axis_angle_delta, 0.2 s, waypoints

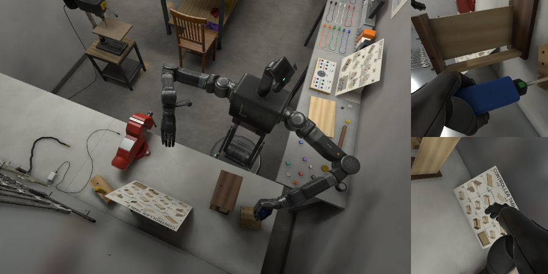R 394 -333 332, 10 -14 -99, 82 57 0, 96, tips 15 -31 112, 21 124 112, 4 124 114, -12 124 110, -29 120 89. L 527 284 217, 85 1 -52, -1 100 1, 10, tips 15 -31 123, 21 -64 125, 4 -49 123, -13 -54 121, -27 -56 109. Base. Camera 715 83 1380, -35 -21 -91, -51 86 -1

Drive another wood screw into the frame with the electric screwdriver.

right position: 0.0 0.1 0.0; rotation: -0.46 0.48 0.74 0.2; thumb: 0.0 0.0 -0.1; index: 0.0 0.0 0.0; middle: 0.0 0.0 0.0; ring: 0.0 0.0 0.0; little: 0.0 0.0 0.0
left position: -0.1 0.0 0.1; rotation: -0.77 -0.25 -0.59 0.9; gripper: 0.0; thumb: -0.1 -1.1 -0.3; index: 0.0 0.8 -0.2; middle: 0.0 0.0 0.0; ring: 0.0 0.2 -0.1; little: 0.0 0.0 0.0
base: 0.0 0.0 0.0
